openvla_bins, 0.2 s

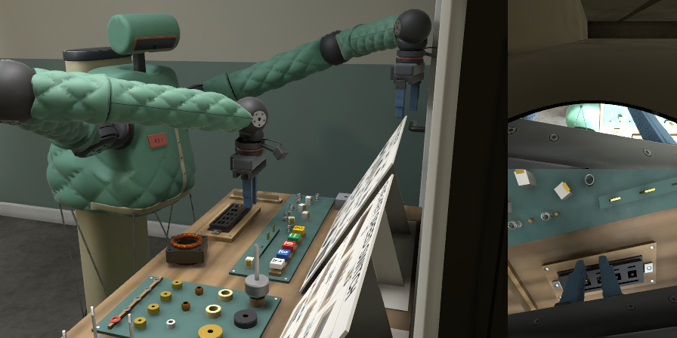R -9 77 1253, 0 96 29, -32 28 -90, 20. L 399 -155 1354, 1 96 29, -53 25 -81, 110. Camera 491, -1 -96 -29

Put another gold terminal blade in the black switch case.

148 135 104 127 128 127 51 128 129 127 128 128 128 255
